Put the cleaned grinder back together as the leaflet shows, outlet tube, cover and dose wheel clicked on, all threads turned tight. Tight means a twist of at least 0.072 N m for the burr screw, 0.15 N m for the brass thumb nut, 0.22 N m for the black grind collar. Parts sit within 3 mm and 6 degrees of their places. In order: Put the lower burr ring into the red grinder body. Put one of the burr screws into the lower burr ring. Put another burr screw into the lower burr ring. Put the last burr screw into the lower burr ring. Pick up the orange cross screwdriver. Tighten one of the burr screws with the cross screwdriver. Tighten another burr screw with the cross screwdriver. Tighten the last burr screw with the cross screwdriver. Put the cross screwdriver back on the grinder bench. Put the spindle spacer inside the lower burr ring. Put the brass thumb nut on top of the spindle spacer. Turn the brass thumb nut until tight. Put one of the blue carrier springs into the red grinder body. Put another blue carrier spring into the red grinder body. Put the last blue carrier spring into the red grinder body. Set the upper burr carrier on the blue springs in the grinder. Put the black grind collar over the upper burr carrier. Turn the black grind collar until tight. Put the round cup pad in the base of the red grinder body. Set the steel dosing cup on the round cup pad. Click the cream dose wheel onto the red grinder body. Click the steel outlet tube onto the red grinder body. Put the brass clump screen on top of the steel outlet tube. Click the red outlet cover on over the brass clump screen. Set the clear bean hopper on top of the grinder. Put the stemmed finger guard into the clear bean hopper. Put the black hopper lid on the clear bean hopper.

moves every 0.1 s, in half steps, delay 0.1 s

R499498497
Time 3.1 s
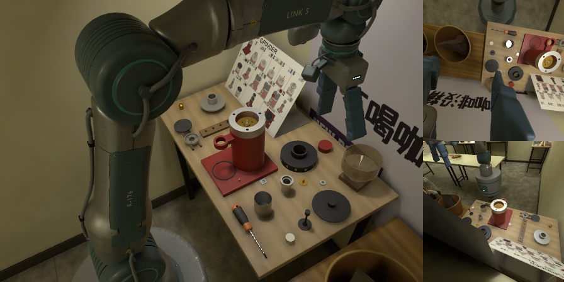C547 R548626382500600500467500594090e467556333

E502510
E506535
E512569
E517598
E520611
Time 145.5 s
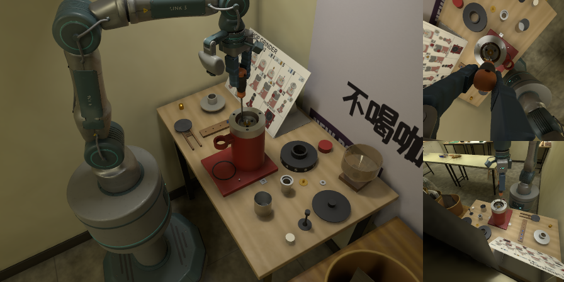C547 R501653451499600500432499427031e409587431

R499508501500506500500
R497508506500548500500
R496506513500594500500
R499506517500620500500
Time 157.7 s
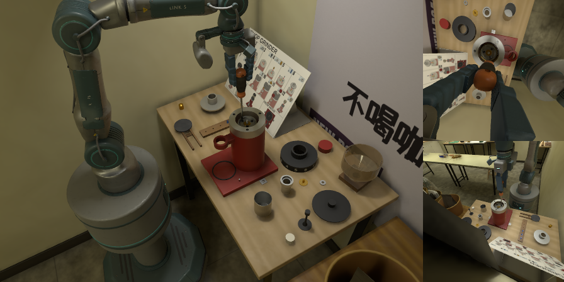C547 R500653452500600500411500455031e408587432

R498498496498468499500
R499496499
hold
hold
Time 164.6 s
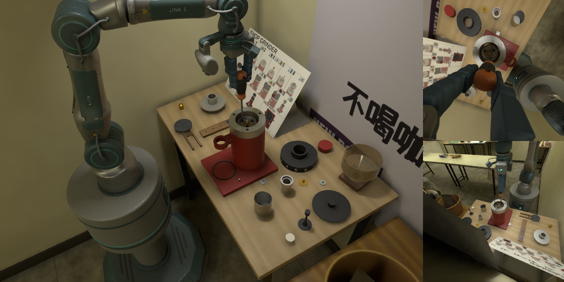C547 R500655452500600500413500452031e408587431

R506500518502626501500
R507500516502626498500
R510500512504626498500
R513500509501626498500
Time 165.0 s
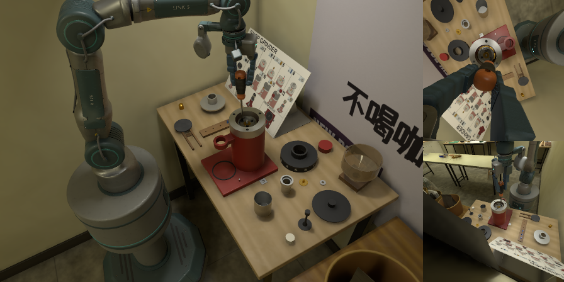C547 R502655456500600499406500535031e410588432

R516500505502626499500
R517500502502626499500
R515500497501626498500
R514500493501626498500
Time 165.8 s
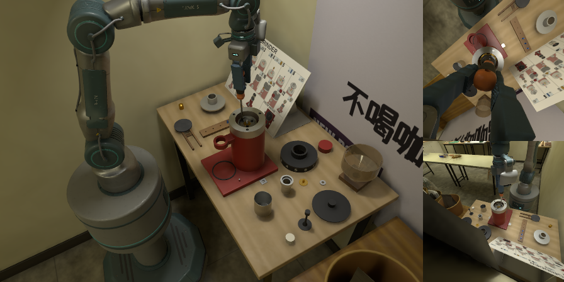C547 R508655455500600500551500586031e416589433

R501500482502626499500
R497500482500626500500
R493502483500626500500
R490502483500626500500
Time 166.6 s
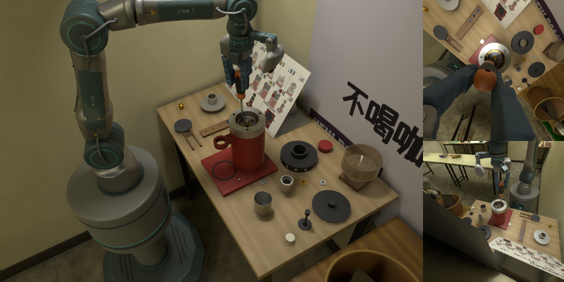C547 R506655449501600500576499435031e413588432

hold
hold
hold
R497492500500500500500
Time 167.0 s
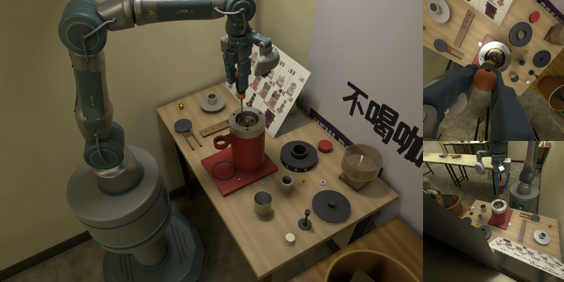C547 R506655449501600500567499426031e412588432

R497484500500492500500
R503482503500452500500
R509490505500406500500
R512496511500380500500
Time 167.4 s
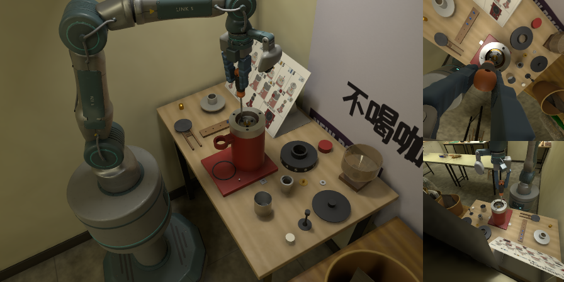C547 R507653449501600500586499450031e413588432

R511498515500374500500
R506498517500374500500
R504498518500376500500
R498498518500376498500
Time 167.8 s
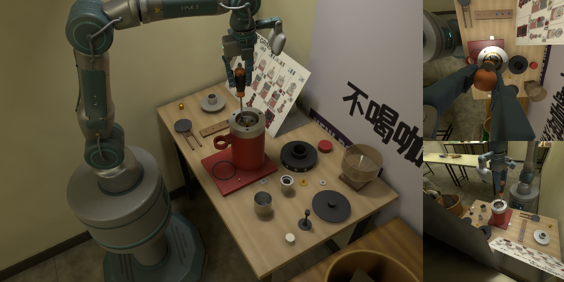C547 R509653452501600500597500524031e415589433

R494496517501376498500
R488496516500374500500
R489498514500374500500
R486500512500374500500
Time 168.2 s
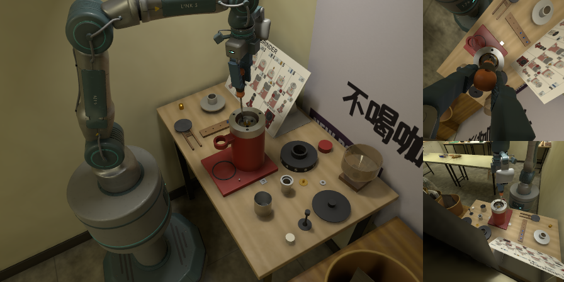C547 R508653455501600500545499589031e415589433

R482498509500374500500
R479496505498374502500
R480498500498376502500
R480498496500376500500
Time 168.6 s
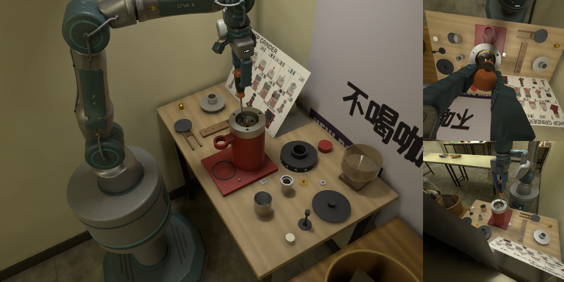C547 R505654457500600500460500592031e413588433

R481498494500374500500
R482496490500374500500
R486498488498374501500
R488498483498374501500
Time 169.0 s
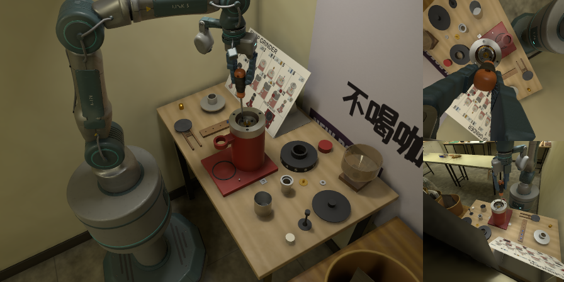C547 R502654455500600501404500529031e410588432

R490498481498374498500
R495496482500374498500
R498498483500382500500
R501498489498424499500
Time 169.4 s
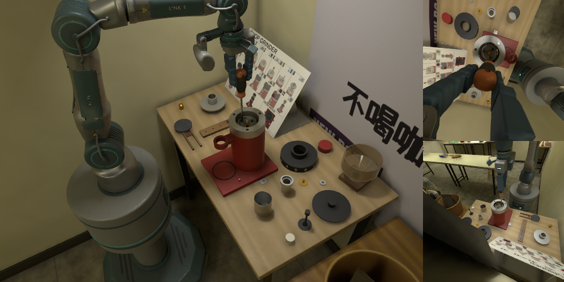C547 R500654452500600500416500445031e408587431

R499498494498468499500
hold
hold
hold
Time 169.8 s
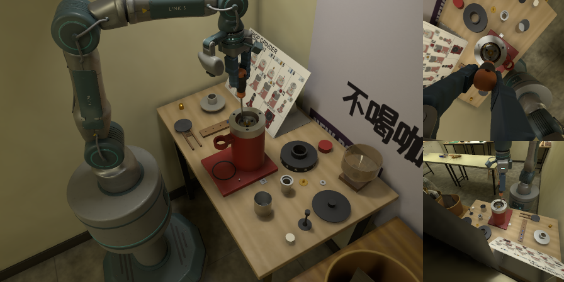C547 R501654451500600500432500427031e408587431

R499504501
R499510501500506500500
R497510506500544500500
R496504513500588500500
R498500517501614498500
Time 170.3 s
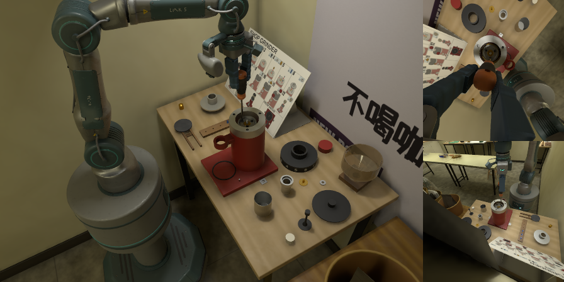C547 R501655452500600499419500441031e408587432

R502500517503618499500
R506500515503618499500
R509500513502618500500
R511500511502618500500
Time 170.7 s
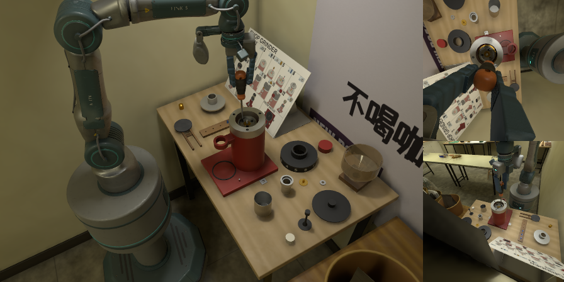C547 R501655455500600499400500509031e409588432

R511500509501618498500
R513500507501620497500
R515500503502620499500
R517500498501618498500
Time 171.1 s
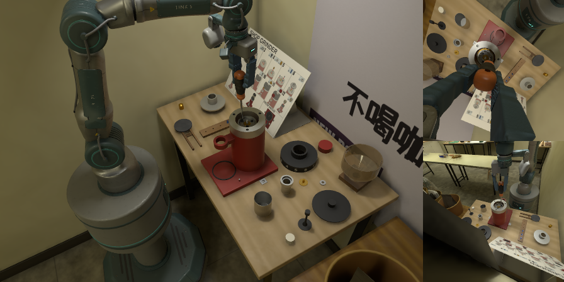C547 R504655457500600500447500585031e413589433

R513500495501618498500
R513500491500618498500
R510500488500620498500
R508500486502618498500
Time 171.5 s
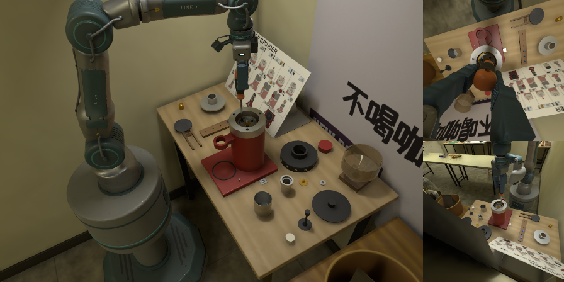C547 R507655456500600500526500597031e416589433

R505500485499612498500
R502500489500574500500
hold
hold
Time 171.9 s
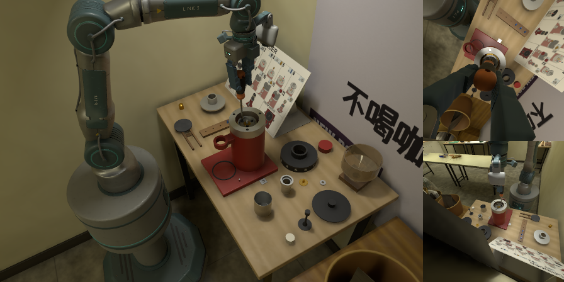C547 R509655454500600500577500563031e416589433

hold
R498500493500548497500
R498500486501590498500
R499500487501578498500
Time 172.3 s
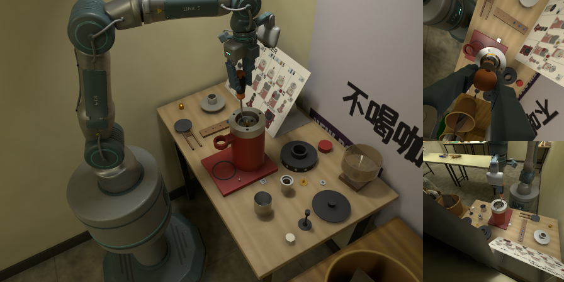C547 R509655453500600500584500554031e416589433

hold
R498500500498506500500
hold
hold
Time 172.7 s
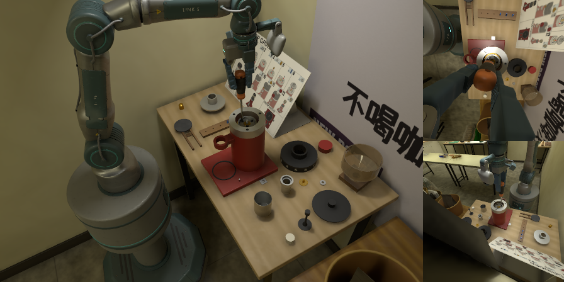C547 R509655452500600500597500522031e416589433

R493500492500548498500
R491500486500590498500
R491500489500578500500
R496500494500534500500
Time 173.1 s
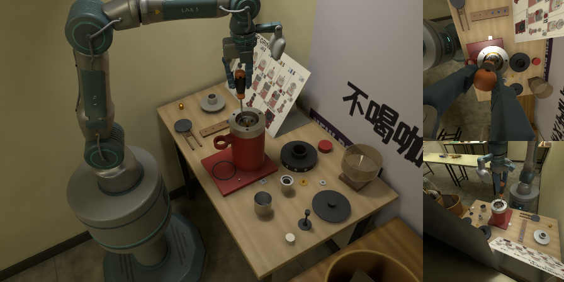C547 R508655451501600500600499493031e415589432

hold
hold
R498480498
R498464500500494500500
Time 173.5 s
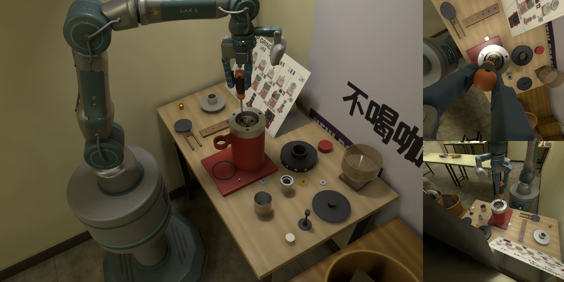C547 R508655450501600500598499479031e415589432

R503460503500454500500
R504474507500408500500
R507496511498380500500
R505500512500376500500
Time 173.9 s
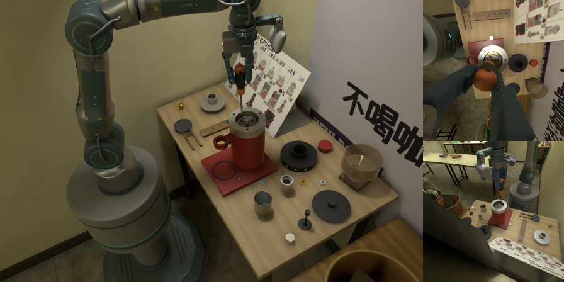C547 R509651451501600500598499519031e416589432

R497498510500378500500
R493498508500378500500
R491496508500376500500
R490498507500376500500
